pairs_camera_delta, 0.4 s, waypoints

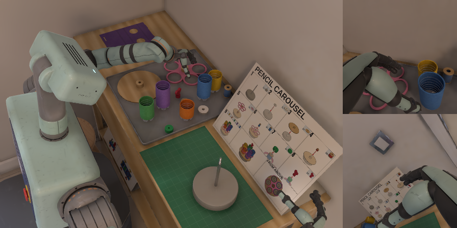R 285 181 838, -22 -69 69, 91 11 40, 81, tips 13 -10 103, 18 89 104, 3 90 105. L 77 -177 1444, 50 67 56, -26 73 -64, 72, tips 13 3 105, 18 -82 105, 3 -82 105. Base. Camera 1116, 1 -66 -75

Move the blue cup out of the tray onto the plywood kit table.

R: position x=+0 y=+0 z=+0 | L: position x=+27 y=+8 z=-6 rotation rx=+0.0 ry=-0.3 rz=-2.9 grip=+1 thumb thumb_x=+0 thumb_y=+0 thumb_z=+0 index index_x=+0 index_y=+0 index_z=+1 middle middle_x=+0 middle_y=+0 middle_z=+0
